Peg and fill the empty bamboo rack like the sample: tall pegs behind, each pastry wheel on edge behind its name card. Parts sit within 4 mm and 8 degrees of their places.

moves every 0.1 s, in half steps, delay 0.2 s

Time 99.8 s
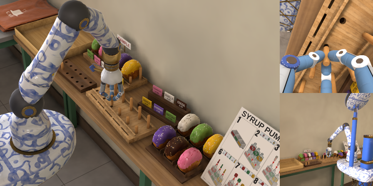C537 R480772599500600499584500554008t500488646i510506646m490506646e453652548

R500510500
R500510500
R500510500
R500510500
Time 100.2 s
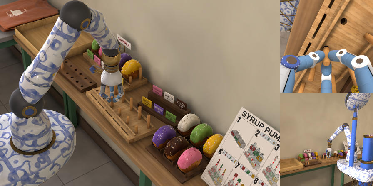C537 R480774599500600499584500554008t500488646i510506646m490506646e455653549

R500510500
R500510500
R500508500
hold
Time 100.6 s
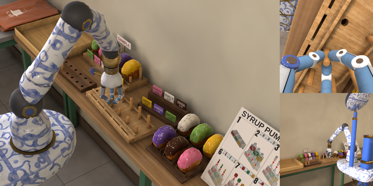C537 R480777599500600499584500554008t500488646i510506646m490506646e456654550

hold
hold
R500500500t500503499i496499499m503498499
Rt500501500i499500500m501500500
Rt500499500i501500500m499500500
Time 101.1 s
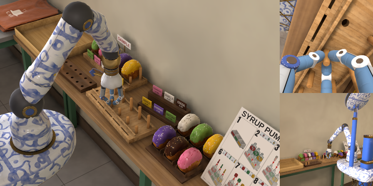C537 R480777599500600499584500554008t500488646i510506646m490506646e456654550

Rt500498500i502501500m499501500
Rt500497499m498501499
Rt500497500i502501500m498502500
Rt500495500i505503500m495503500
Rt500495501
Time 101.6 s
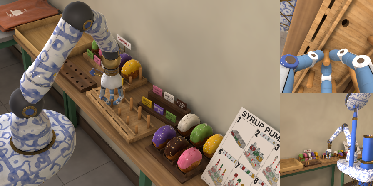C537 R480778599500600499584500554013t500486646i512507646m488507646e456654550

hold
Ri502501500
R500492500t500499500
R500476500
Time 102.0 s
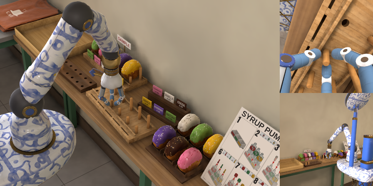C537 R480778599500600499584500554023t500480646i517510646m483510646e456654550

R499452501m499500500
R496426504
R483420517
R465430536
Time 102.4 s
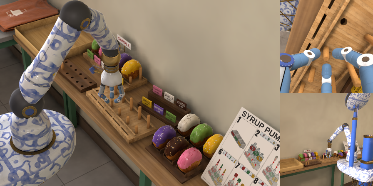C537 R479770599501600500584500554024t500480646i517510646m483510646e451650547

R450452557
R439478569
R432494576e501512537
R429500579
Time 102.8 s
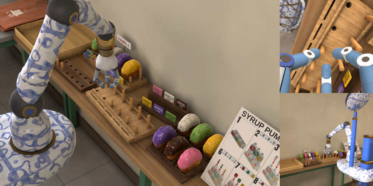C537 R472758608501600499584500554024t500480646i517510646m482510646e444648549

R429502579501500501500
R429500579
R430500577
R430500577
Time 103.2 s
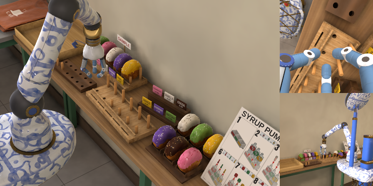C537 R457758624501600499584500554024t500480646i517510646m482510646e444651559

R429500579
R429500579501500501500
R429500579
R430500577e485538561
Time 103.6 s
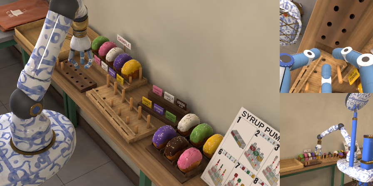C537 R442757641501600499584500554024t500480646i517510646m482510646e441657572

R430506577
R435518576
R440536567
R453552552
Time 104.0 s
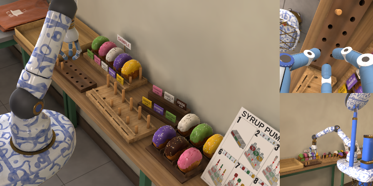C537 R428758658500600499584500554024t500480646i517510646m482510646e437667586

R471554533
R488544516
R499528504
hold
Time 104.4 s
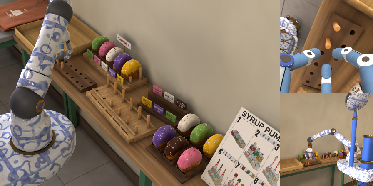C537 R419769668500600499584500554024t500480646i517510646m482510646e433676595

hold
hold
R500512500
R500526500
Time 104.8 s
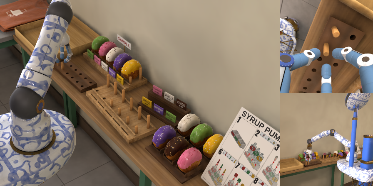C537 R419771668500600500584500554024t500480646i517510646m482510646e433676595

R499534499
R500530500
R501518499
hold
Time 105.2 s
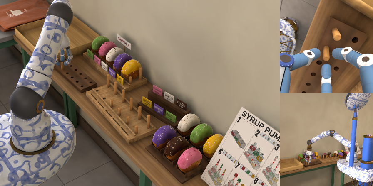C537 R419776668500600500584500554024t500480646i517510646m482510646e433678597

hold
hold
R500500500t500502500i498499500m501499500
Rt500505500i496498500m506496500
